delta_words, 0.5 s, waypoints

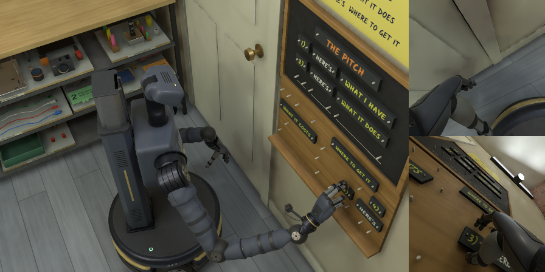R 410 1462 1046, 89 -2 45, -2 -100 -1, 61, tips 15 9 124, 24 85 125, 6 85 125, -10 40 66, -21 39 60. L -46 1874 1540, -29 94 -18, -79 -35 -51, 96, tips 15 12 123, 21 -106 124, 4 -106 125, -13 -107 122, -28 -104 102. Base. Camera 2207, -4 73 68, 100 6 0

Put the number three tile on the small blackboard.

R right 8 away 3 tipaway 0 close 13t500509500i500490500m500490500r500500500l500499499 L right 0 B500500500
